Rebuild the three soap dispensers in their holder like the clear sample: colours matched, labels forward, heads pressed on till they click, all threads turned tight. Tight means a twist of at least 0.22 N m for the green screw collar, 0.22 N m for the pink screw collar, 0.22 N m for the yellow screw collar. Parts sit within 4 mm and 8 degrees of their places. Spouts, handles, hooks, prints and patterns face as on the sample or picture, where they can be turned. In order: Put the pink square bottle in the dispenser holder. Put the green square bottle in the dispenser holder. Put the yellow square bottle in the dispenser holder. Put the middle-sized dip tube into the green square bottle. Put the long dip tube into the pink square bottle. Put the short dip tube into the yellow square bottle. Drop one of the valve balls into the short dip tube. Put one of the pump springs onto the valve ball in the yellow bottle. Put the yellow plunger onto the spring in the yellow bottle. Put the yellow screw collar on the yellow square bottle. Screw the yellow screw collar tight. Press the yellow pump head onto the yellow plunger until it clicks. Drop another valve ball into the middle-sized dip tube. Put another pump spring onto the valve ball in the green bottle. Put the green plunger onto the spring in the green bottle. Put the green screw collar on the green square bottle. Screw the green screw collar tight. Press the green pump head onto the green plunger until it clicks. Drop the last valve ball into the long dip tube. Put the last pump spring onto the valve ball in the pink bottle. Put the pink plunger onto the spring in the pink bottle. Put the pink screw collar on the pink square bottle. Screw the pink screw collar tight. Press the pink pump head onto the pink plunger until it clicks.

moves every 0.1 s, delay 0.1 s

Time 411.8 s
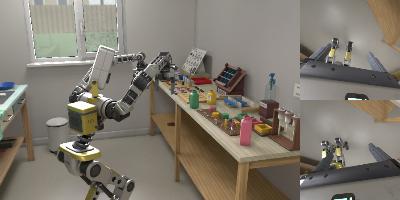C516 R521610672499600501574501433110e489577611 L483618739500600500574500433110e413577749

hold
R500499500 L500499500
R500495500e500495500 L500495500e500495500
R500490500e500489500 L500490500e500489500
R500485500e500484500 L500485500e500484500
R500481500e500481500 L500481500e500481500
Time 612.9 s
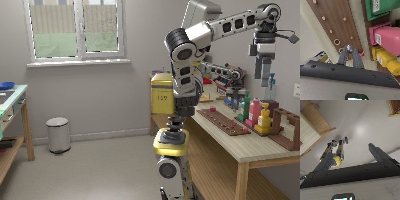C516 R590551480500600501481501402110e522519476 L632635669501600500594499465019e570573707

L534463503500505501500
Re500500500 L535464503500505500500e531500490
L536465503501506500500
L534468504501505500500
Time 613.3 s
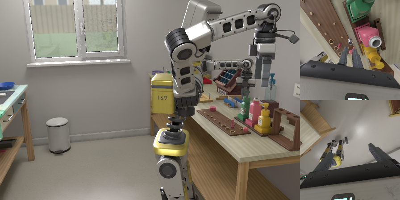C516 R590551481500600501481501402110e522519476 L647619670500600499590500457016e581574704

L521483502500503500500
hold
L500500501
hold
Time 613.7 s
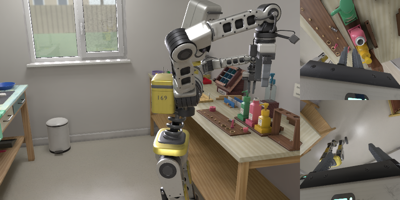C516 R590551481500600501481501402110e522519476 L654613671500600500588500453016e590573700

hold
L493505496497495501518
L484511492493488503500
L473519489489481504500
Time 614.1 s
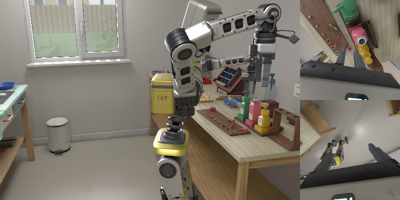C516 R590551480500600501481501402110e522519476 L652614670499600497591500458034e589574700

L466526487485475504500
L465531490483472504500
L467533495482471502500
L472535503481471500500
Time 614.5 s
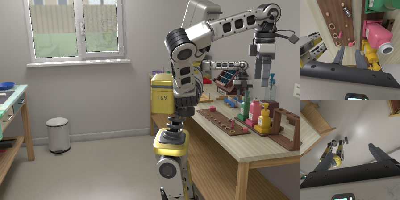C516 R590551480500600501481501402110e522519476 L638626665499597474600500494034e575574706

L477536512481472498500
L485535521482472496500e457492502
L492533528483472494500e464497500
L499530533484472492500
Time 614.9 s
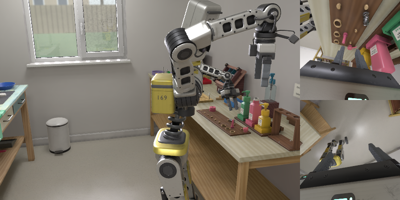C516 R590551480500600501481501402110e522519476 L630641671518586452593500537034e554569708

L503527536486473491500
L505520532490478492500
L504513523494484494500
L503507511497492497500
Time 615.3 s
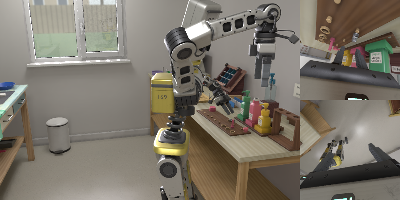C516 R590551481500600501481501402110e522518476 L631651685546572449574500567034e546572708

L501502503
hold
hold
hold
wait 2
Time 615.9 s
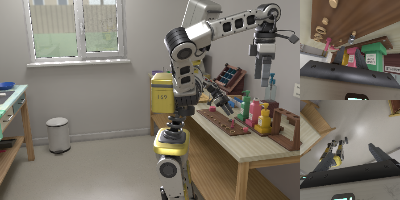C516 R590551480500600501481501402110e522518476 L631652687550571450571500570034e545573707

L501508498500498500500
L502517497500497500500
L502521498
L501521500
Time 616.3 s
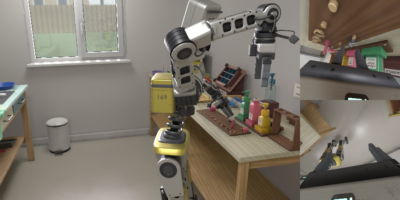C516 R590551480500600501481501402110e522518476 L632657686551571451569500572034e546574708

L500517500
L500511500
L499505500
L500502500
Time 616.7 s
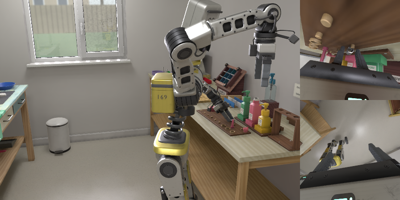C516 R590551481500600501481501402110e522518476 L632663686551571451569500572034e550577708

hold
L500500500
L500500500500500500483
hold
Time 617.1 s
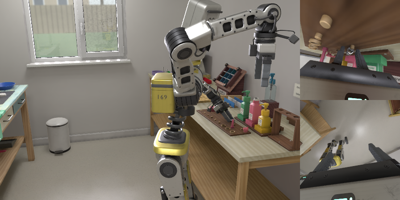C516 R590551480500600501481501402110e522518476 L632664686551571451569500572028e550577708

hold
hold
L500500500500500500497
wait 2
L500491500
L499481499
L499476497502503502500
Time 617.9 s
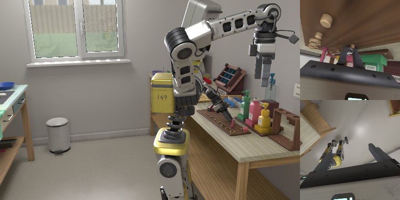C516 R590551481500600501481501402110e522518476 L632662686551571451569500572019e549576708

L499474494505507505500
Re500501500 L498475486510515509500e505484500
L496477479515521512500e513488500
L497479476519524513500
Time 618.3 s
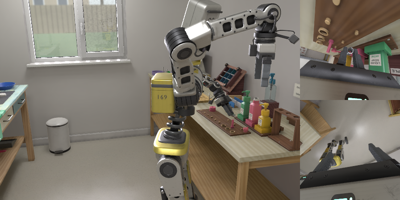C516 R590551481500600501481501402110e522518476 L631652683540578452577500563019e548570708

L500479477521525511500
L503477480522525509500
L505476482523525507500
L509475484524525505500
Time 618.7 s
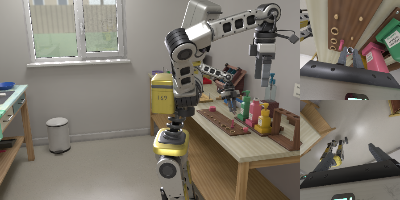C516 R590551481500600501481501402110e522519476 L630642673510595469595500531019e558569708

L513474486524524503500
L517473490524524500500
L520473493523525498500
L523473497523525497500
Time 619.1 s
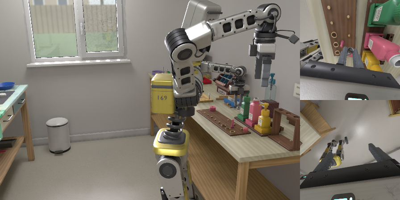C516 R590551480500600501481501402110e522519476 L636631668501600504600499495019e575574706

L527474500523524495500
L530475504523524492500
L532476506522525490500
L534477509520525488500
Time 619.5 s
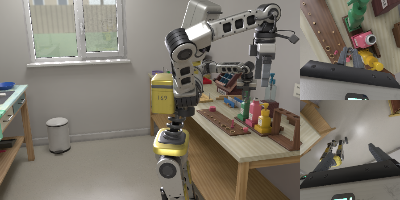C516 R590551480500600501481501402110e522519476 L648619667516592534591500458019e589577700

L535480510519524486500
L530486510515519488500
L522493507510514491500
L512498504505508494500
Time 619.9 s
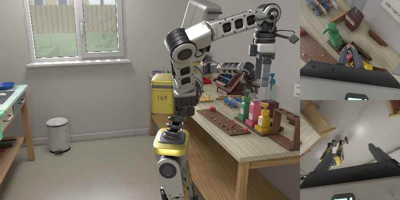C516 R590551480500600501481501402110e522519476 L662611671546575547572500430019e590577700

hold
hold
hold
hold
hold
